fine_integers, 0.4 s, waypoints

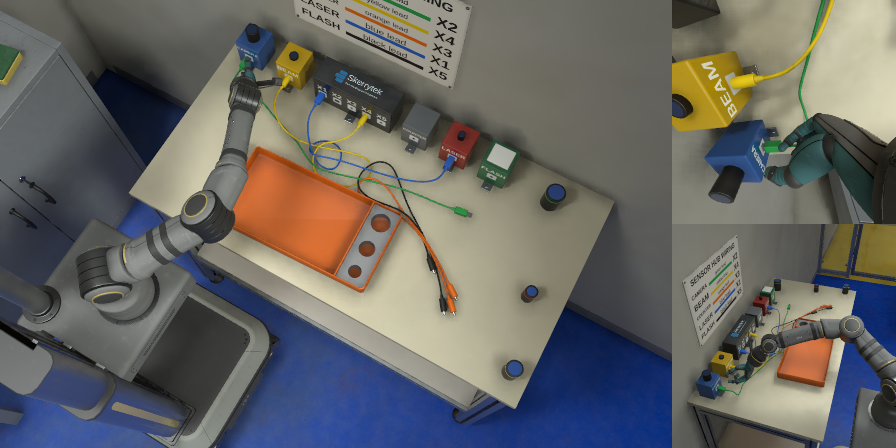R 682 58 85, 81 56 -14, -23 9 -97, 15, tips 12 20 105, 13 59 105, 5 37 62. Base. Camera -25 -666 1619, 28 20 -94, 50 -87 -3
68227,5845,8468,-14509,9622,-5617,1495,1241,2011,10457,1269,5866,10521,534,3665,6220,0,0,0

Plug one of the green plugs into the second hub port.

68194,6126,8240,-15198,8381,-7232,1519,1184,1951,10381,1235,5874,10517,525,3678,6249,1,80,0
